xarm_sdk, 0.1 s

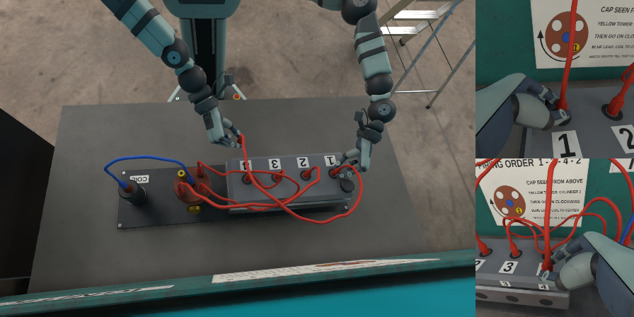R 595 81 195, 19 75 -63, 97 -26 -1, 4, tips 13 27 105, 13 49 106, 5 38 52, -9 36 46. L 680 367 146, 20 -74 -65, -96 -27 1, 2, tips 14 -30 105, 13 -51 106, 6 -37 52, -9 -36 47. Base. Camera 896 5 829, -37 10 -92, 9 99 7
right.set_servo_cartesian([595.1, 81.5, 195.5, -178.7, -50.6, 73.9])
right.set_gripper_position(44)
right.move_thumb(12.7, 27.2, 104.5)
right.move_index(13.3, 49.5, 106.1)
right.move_middle(5.5, 38.4, 52.3)
right.move_ring(-8.8, 36.5, 46.5)
left.set_servo_cartesian([679.8, 366.8, 146.2, 179.2, -49.8, -74.0])
left.set_gripper_position(17)
left.move_thumb(13.6, -30.2, 104.5)
left.move_index(12.9, -51.4, 105.6)
left.move_middle(5.6, -37.5, 52.3)
left.move_ring(-8.8, -36.4, 46.6)
base.move(0.0, 0.0, 0.0)

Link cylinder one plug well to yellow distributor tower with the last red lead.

right.set_servo_cartesian([594.6, 81.5, 196.2, -178.8, -50.6, 74.0])
right.set_gripper_position(0)
right.move_thumb(14.1, 44.1, 98.6)
right.move_index(17.0, 30.9, 98.1)
right.move_middle(5.5, 38.5, 52.3)
right.move_ring(-8.7, 36.3, 46.6)
left.set_servo_cartesian([679.5, 367.5, 148.9, 179.0, -49.8, -73.8])
left.set_gripper_position(0)
left.move_thumb(17.4, -62.2, 87.6)
left.move_index(19.6, -19.0, 88.0)
left.move_ring(-8.8, -35.9, 47.0)
base.move(0.1, 0.1, 0.0)
